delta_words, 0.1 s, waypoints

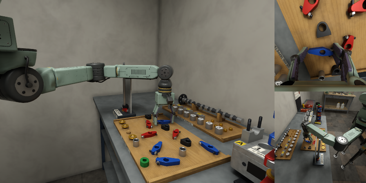R 135 297 695, 0 100 0, -99 0 -14, 76. Base. Camera 327, 0 21 98, 100 0 0

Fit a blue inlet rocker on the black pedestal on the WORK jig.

R left 1 up 103 away 2 cw 6 close 4 B500500500
